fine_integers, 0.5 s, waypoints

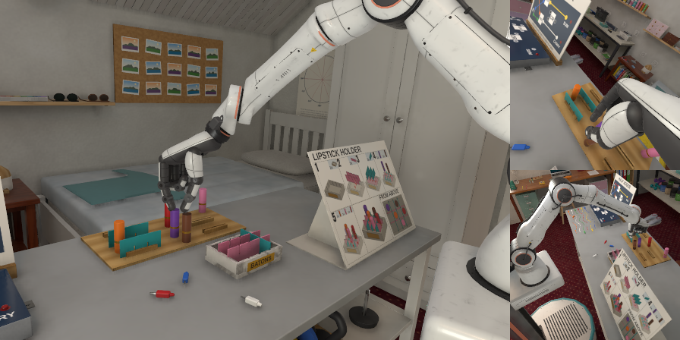R 770 -18 119, -7 16 -98, 96 26 -2, 3, tips 21 49 176, 22 83 178, 8 63 106, -14 57 94, -30 55 84. Base. Camera 182 628 432, 49 -84 -24, -86 -51 7
77044,-1842,11901,-18159,-23700,-1305,267,2099,4872,17635,2245,8272,17766,836,6267,10560,-1365,5680,9369,-3014,5504,8419,0,0,0

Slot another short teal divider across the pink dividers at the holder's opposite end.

86742,4547,11757,-25867,-18887,-848,296,2113,4868,17633,2191,8379,17780,827,6234,10534,-1371,5672,9372,-2979,5508,8419,-22,17,2
